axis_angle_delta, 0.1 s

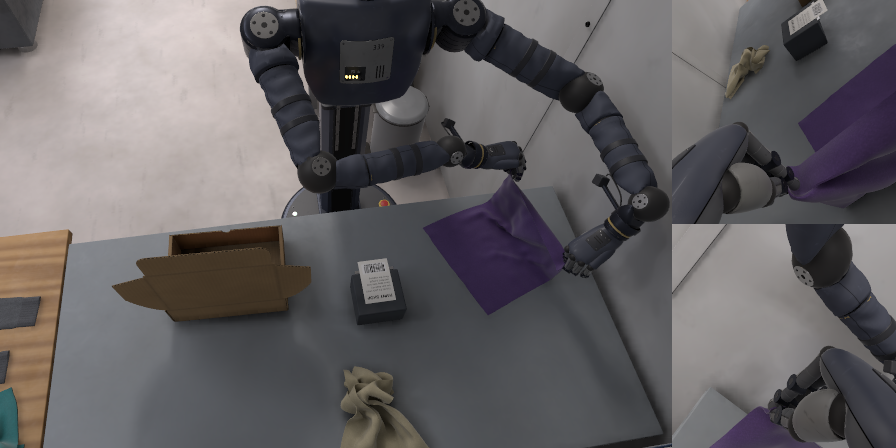R 324 358 198, 6 52 -85, -7 85 52, 0, tips 15 43 125, 22 50 126, 5 51 127, -12 47 122, -28 49 109. L 580 433 162, 1 9 -100, -35 93 8, 0, tips 11 -51 123, 21 -48 125, 1 -51 126, -12 -47 121, -28 -49 109. Base. Camera 986 -212 1196, -49 9 -87, 14 99 3

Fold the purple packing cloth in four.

right position: 0.1 -0.3 -0.2; thumb: 0.4 3.4 -1.8; index: -0.4 -2.0 -1.0; middle: 0.0 -1.3 -0.7; ring: 0.0 0.0 0.0; little: 0.0 0.0 0.0
left position: 0.1 -0.2 -0.1; thumb: 0.9 -3.1 -1.7; index: -0.3 1.9 -0.9; middle: 0.4 1.2 -0.6; ring: 0.0 0.0 0.0; little: 0.0 0.0 0.0
base: 0.0 0.0 0.0
